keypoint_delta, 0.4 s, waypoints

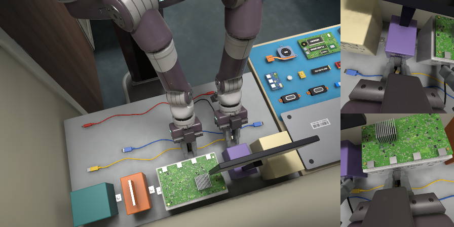R 57 755 139, 17 77 -61, -96 -1 -27, 20. L 202 754 180, 17 77 -62, -96 0 -27, 20. Base. Camera 813, -1 94 35, 100 1 0

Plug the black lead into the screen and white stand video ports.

R500500502510499502489498496 L500500500490499497511499503 B500500500
